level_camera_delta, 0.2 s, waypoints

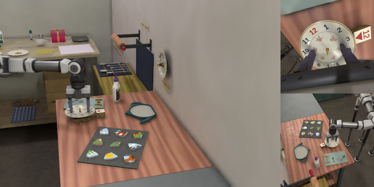R -288 694 1405, 0 100 -1, 100 0 10, 70. Base. Camera 744, 0 39 92, 100 -1 0

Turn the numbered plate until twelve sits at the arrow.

R500502500500559499500 B500500500
